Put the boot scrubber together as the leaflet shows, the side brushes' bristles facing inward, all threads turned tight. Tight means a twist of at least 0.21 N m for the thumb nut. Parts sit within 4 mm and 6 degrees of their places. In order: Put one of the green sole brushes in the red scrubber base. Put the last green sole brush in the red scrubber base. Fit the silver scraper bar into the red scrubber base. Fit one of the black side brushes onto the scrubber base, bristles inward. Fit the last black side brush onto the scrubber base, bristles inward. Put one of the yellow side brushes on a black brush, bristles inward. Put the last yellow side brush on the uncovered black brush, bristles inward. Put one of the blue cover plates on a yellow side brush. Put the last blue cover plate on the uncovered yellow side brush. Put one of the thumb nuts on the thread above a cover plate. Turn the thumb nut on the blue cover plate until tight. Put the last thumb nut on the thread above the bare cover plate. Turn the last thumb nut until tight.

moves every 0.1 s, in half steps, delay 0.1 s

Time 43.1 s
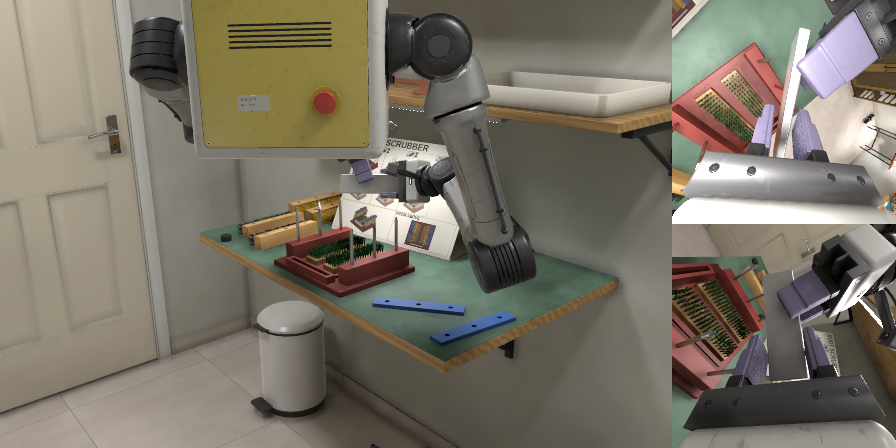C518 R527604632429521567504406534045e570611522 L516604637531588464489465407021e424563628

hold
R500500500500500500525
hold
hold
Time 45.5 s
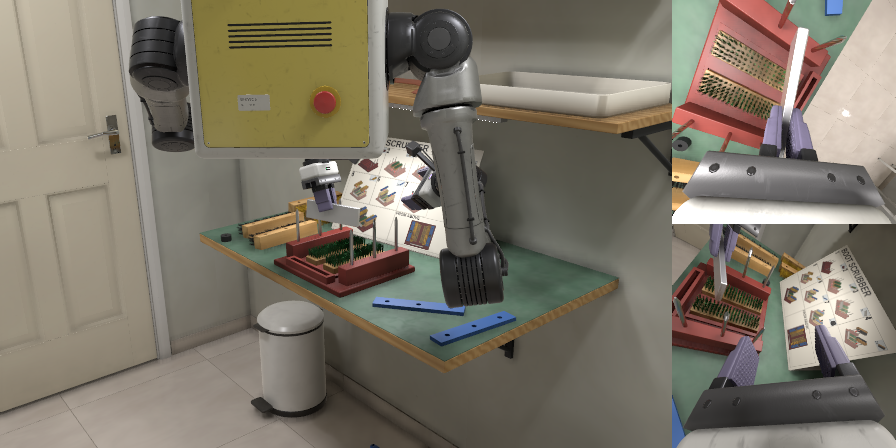C518 R544606623456535582552435556070e553611507 L492622640521593470446486417010e406566624

R510510499479526519500 L455570468509532491500
R512510498481526521500 L459566468509528491500
R510510501481526521500 L466552477507522493500
R510512499479526519500 L475538483503516493500
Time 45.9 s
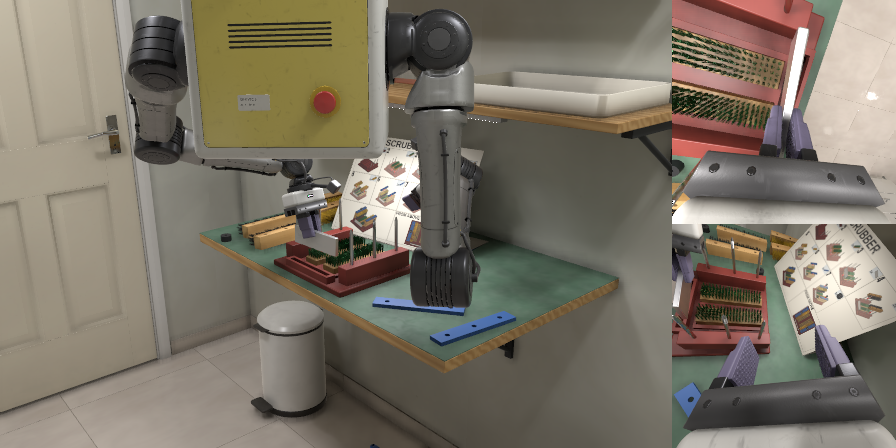C518 R546608622467544583573456552070e541612509 L481639633521594473426497433010e398572618

R512510498476526516500 L487520492501508496500
R512510498476526516500
R512510498476524516500
R510510499478524517500
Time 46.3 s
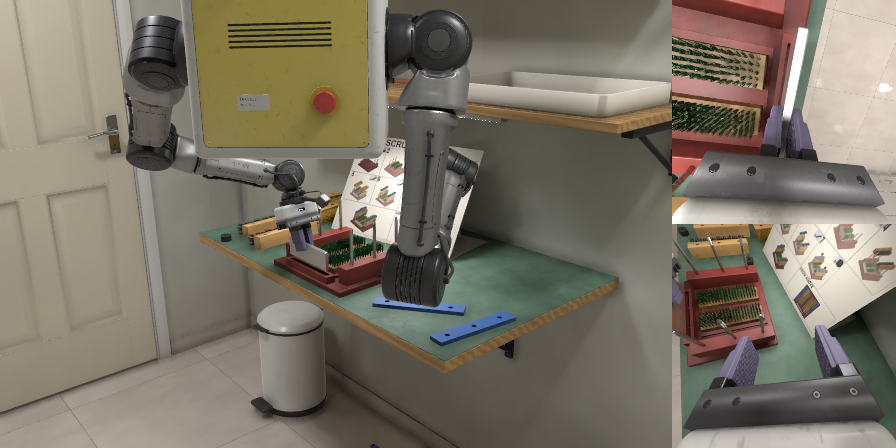C518 R549611622476554581587474543070e531613513 L478644630521594473421500438010e396574616

R510508499481524521500e479500521
R508508497485524520500e499502510
R508506497488518518500e503502506
R504504497492512513500e495500507
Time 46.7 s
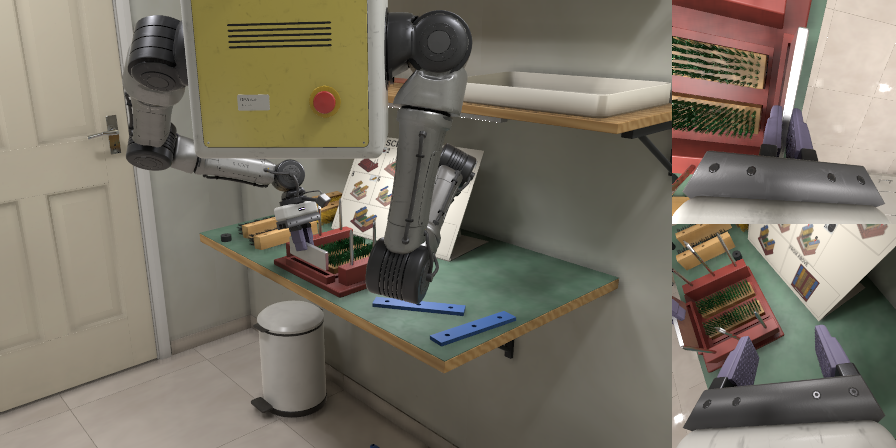C518 R550612622481562576595491531070e526613517 L478644630521594473421500438010e396574616

R500502500497508508500
hold
R500500500500500500500
hold
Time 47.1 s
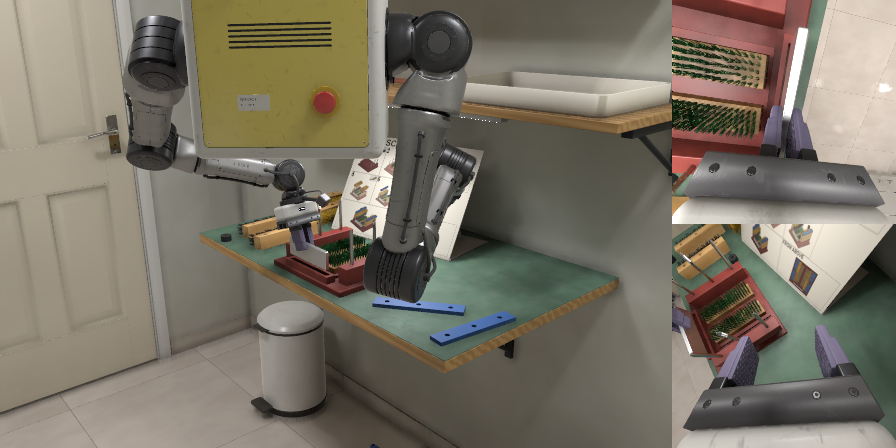C518 R551613621482564575597500523070e525613518 L478644631521594473421500438010e396573616

hold
L498498502506502499500
L499498504514502498500
L501498504516500498500
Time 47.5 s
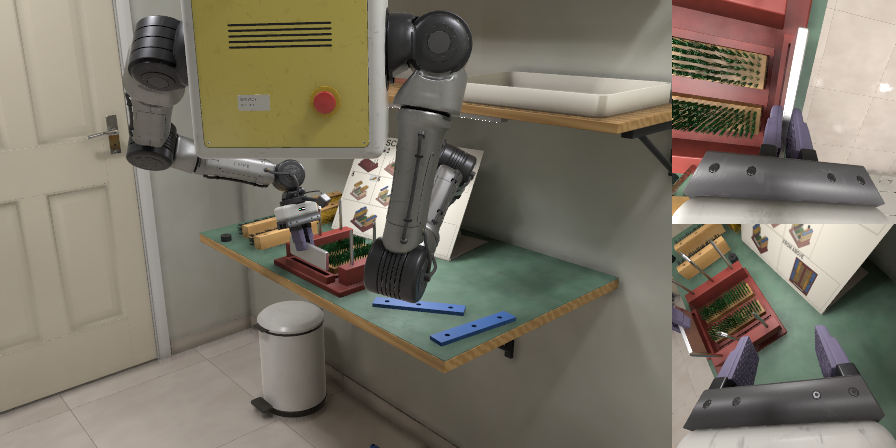C518 R551613621482564575597500523070e525613518 L478644631521594474421501439010e396573616

L500498502514500498500
L500502502510500499500
L498506502
L498510500
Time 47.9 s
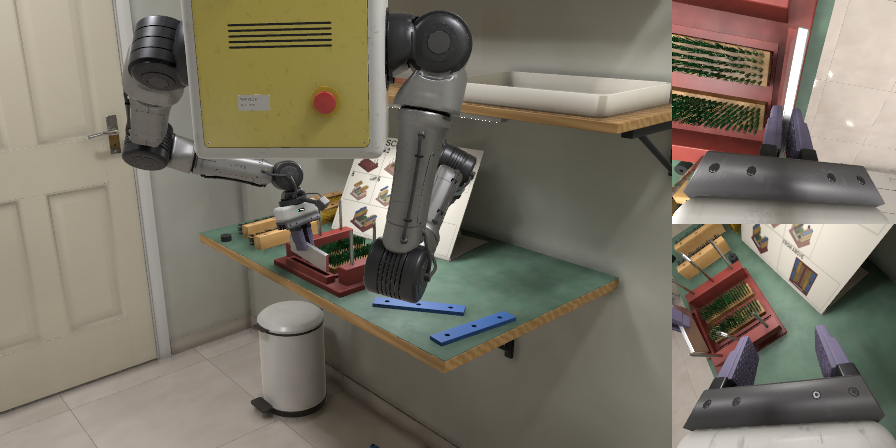C518 R551613621482564575597500523070e525613518 L478644631522596483421508439010e394573615

L498508498
L495506495
L495506495498500502500
L499506496497500507500
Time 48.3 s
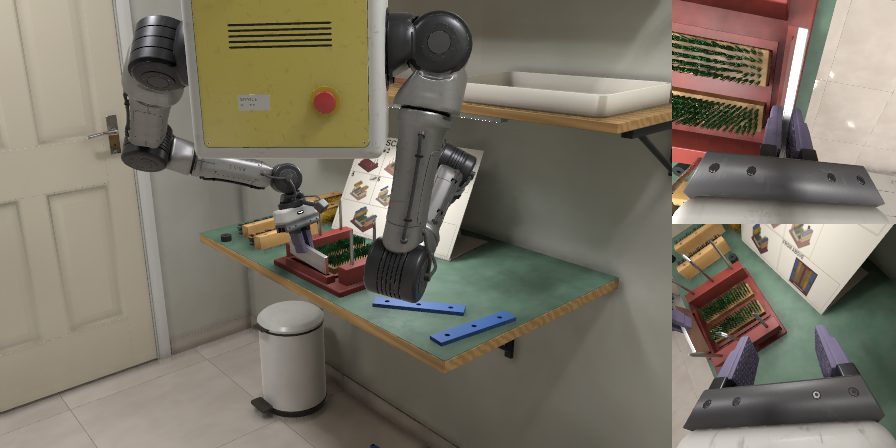C518 R551613621482564575597500523070e525613518 L478645631523596484421509439010e393574615

L506506497493500509500
L508504497493500509500
R500500500 L508504497493500507500
L506506499494500503500
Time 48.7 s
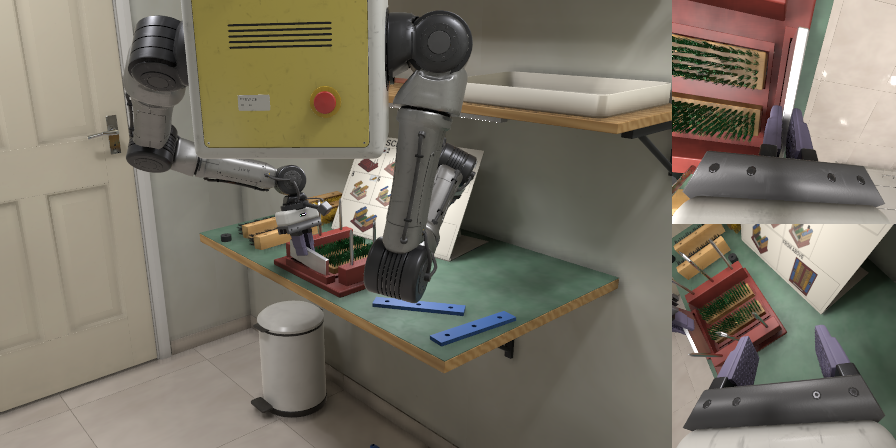C518 R551613621482564575597500523070e525613518 L478647630518596480421502439010e397574616

L504508499493500497500
L502510500493500495500
L500510500495500495500
L500510500495500495500
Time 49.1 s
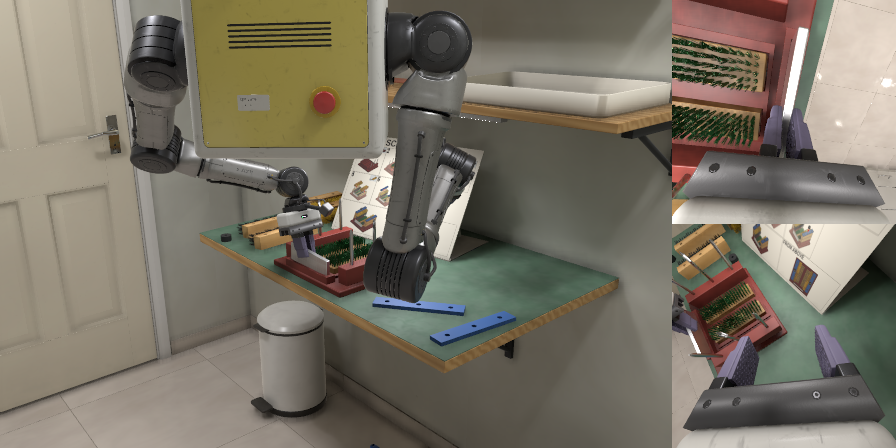C518 R551613621482564575597500523070e525613518 L479649630518595476421500439010e398575616

L500510502495500495500
L500510502493500497500
L498508502495500497500
hold
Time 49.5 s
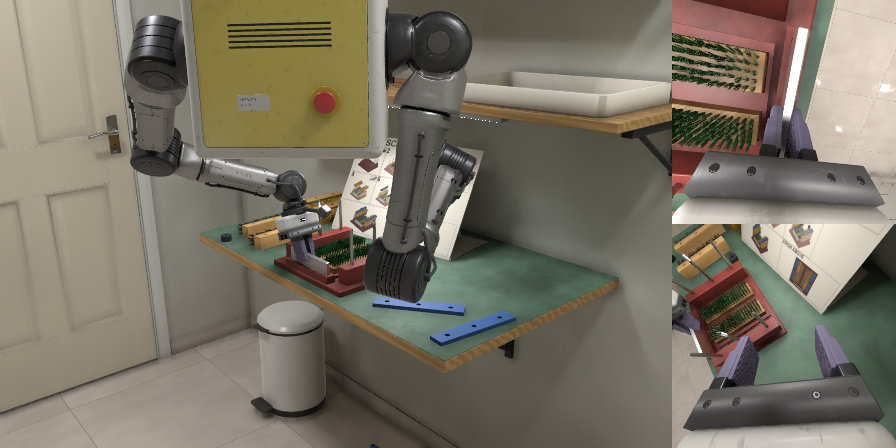C518 R551613621482564575597500523070e525613518 L478651631521594473421500438010e399577615

hold
L500500502500500500514
hold
hold
hold
